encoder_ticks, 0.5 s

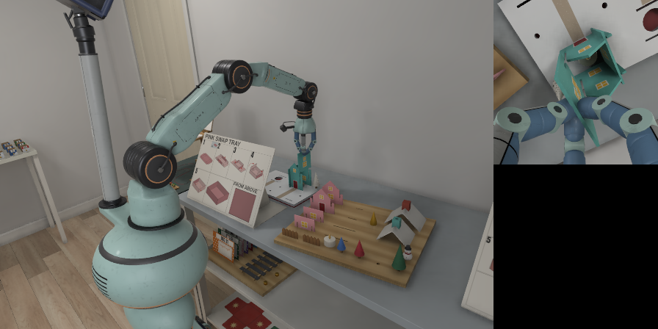R joints 3 48 61 4 65 -36, 642 -12 182, 1 7 -100, 85 53 4, 0, tips 0 -7 145, 8 5 147, -6 2 145. Torso joints 306. Base. Camera -400 -899 701, 59 72 -38, 74 -66 -10
2077,2598,2742,2099,2785,1634,0,0,-7,145,8,5,147,-6,2,145,306,0,0,2048

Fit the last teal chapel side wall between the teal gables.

2077,2611,2742,2104,2776,1636,5,0,6,138,-11,-8,134,11,-6,133,306,0,0,2048
